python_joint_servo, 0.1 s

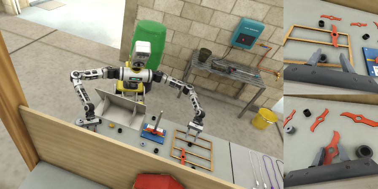R joints 103 70 -121 103 -118 28 37, 554 -333 16, 71 18 -68, 25 -97 0, 41. L joints 85 63 -85 65 -66 49 -36, 623 417 81, 64 -35 -68, -47 -88 0, 60. Torso joints 254. Base. Camera 1328 -256 1169, -72 20 -66, 11 98 18
right.servo_j([1.798, 1.229, -2.110, 1.805, -2.056, 0.492, 0.645])
right.gripper.move(0.041)
left.servo_j([1.491, 1.106, -1.490, 1.142, -1.160, 0.853, -0.630])
left.gripper.move(0.060)
torso.move(0.254)
base.move(0.000, 0.000, 0.000)

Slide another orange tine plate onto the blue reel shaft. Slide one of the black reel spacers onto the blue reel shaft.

right.servo_j([1.798, 1.230, -2.110, 1.805, -2.055, 0.491, 0.644])
right.gripper.move(0.031)
left.servo_j([1.465, 1.093, -1.502, 1.103, -1.185, 0.795, -0.583])
